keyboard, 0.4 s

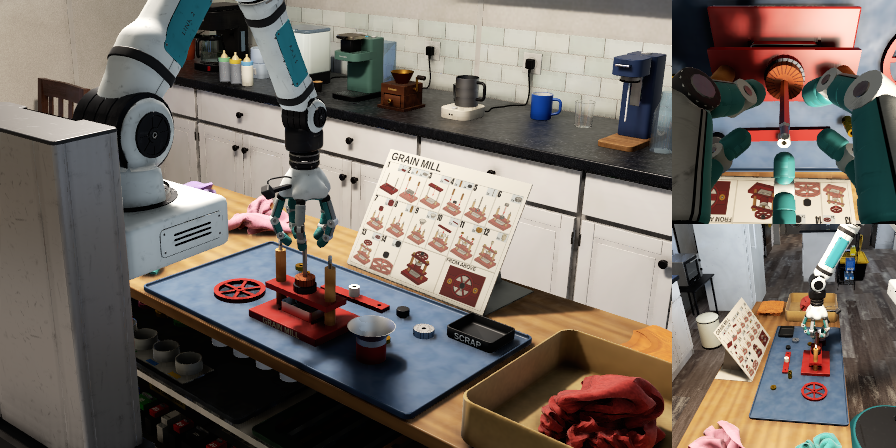R -60 610 1623, 0 100 0, 13 0 99, 54, tips 0 -35 147, 33 -11 147, 21 28 147, -20 28 147, -33 -11 147. Base. Camera 804, 0 34 94, 100 0 0

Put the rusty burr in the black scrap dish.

> f66
